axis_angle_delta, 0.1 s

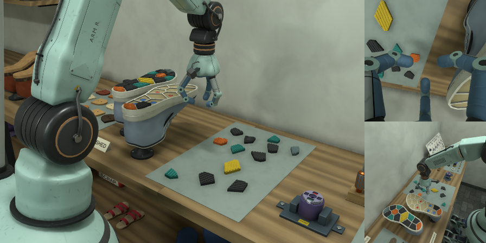R 426 48 157, -1 1 -100, 12 99 1, 43, tips 0 -30 133, 25 14 133, -25 14 132. Base. Camera -301 -620 542, 63 66 -41, 72 -70 0

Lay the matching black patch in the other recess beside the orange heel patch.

position: 4.5 -2.4 -2.0; rotation: -0.08 -0.44 -0.89 1.1; gripper: 4.3; thumb: 0.0 0.0 0.0; index: 0.0 0.0 0.0; middle: 0.0 0.0 0.0
base: 0.0 0.0 0.0
